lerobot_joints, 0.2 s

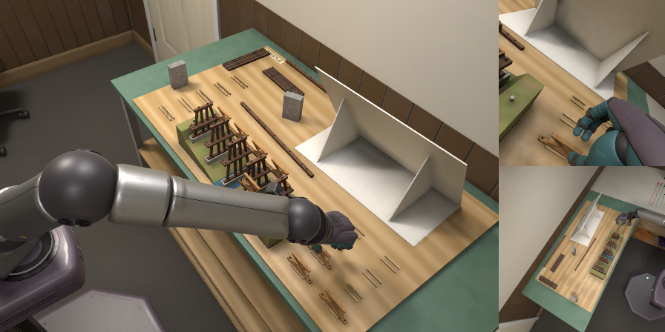R joints 57 50 30 74 3 32 -45, 602 -342 75, 0 0 -100, 100 0 0, 21, tips 15 28 124, 23 64 126, 6 65 125, -10 40 66, -21 39 59. Torso joints 600. Base. Camera 193 -633 861, 39 55 -74, 82 -58 0
{"j1.pos": 57.3, "j2.pos": 49.7, "j3.pos": 29.8, "j4.pos": 73.6, "j5.pos": 3.0, "j6.pos": 31.9, "j7.pos": -45.0, "grip.pos": 22, "thumb_x.pos": 14.7, "thumb_y.pos": 28.4, "thumb_z.pos": 124.2, "index_x.pos": 23.2, "index_y.pos": 64.3, "index_z.pos": 125.7, "middle_x.pos": 6.2, "middle_y.pos": 64.5, "middle_z.pos": 125.2, "ring_x.pos": -9.7, "ring_y.pos": 40.0, "ring_z.pos": 65.6, "little_x.pos": -21.5, "little_y.pos": 39.2, "little_z.pos": 59.3, "t1.pos": 600.3, "forward.pos": 0.0, "left.pos": 0.0, "turn_left.pos": 0.0}

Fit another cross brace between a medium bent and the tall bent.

{"j1.pos": 57.4, "j2.pos": 51.3, "j3.pos": 29.8, "j4.pos": 74.4, "j5.pos": 2.9, "j6.pos": 29.9, "j7.pos": -45.8, "grip.pos": 21, "thumb_x.pos": 14.7, "thumb_y.pos": 27.8, "thumb_z.pos": 124.3, "index_x.pos": 23.0, "index_y.pos": 63.9, "index_z.pos": 125.2, "middle_x.pos": 5.5, "middle_y.pos": 63.7, "middle_z.pos": 124.4, "ring_x.pos": -9.7, "ring_y.pos": 40.0, "ring_z.pos": 65.7, "little_x.pos": -21.3, "little_y.pos": 39.2, "little_z.pos": 59.4, "t1.pos": 600.3, "forward.pos": 0.2, "left.pos": 0.0, "turn_left.pos": 0.0}
